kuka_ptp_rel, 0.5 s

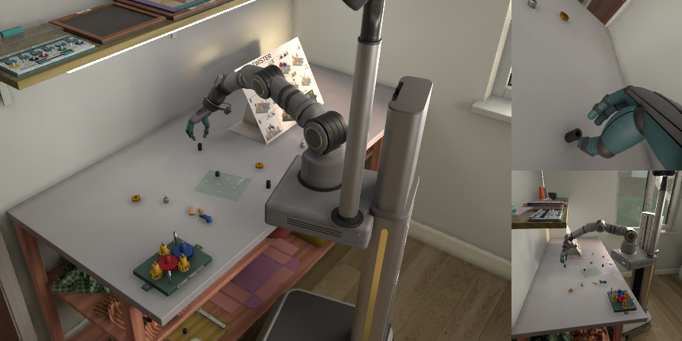R joints 27 68 -11 52 55 59 -100, 590 -206 60, 0 0 -100, 76 65 0, 27, tips 13 19 105, 20 59 105, 6 60 105. Torso joints 568. Base. Camera -271 1338 1110, 31 -76 -57, -92 -38 0

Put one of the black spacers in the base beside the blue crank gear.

PTP_REL {A1 0.68, A2 5.41, A3 1.17, A4 -3.41, A5 0.37, A6 -1.93, A7 -1.33}
GRIP(27.3)
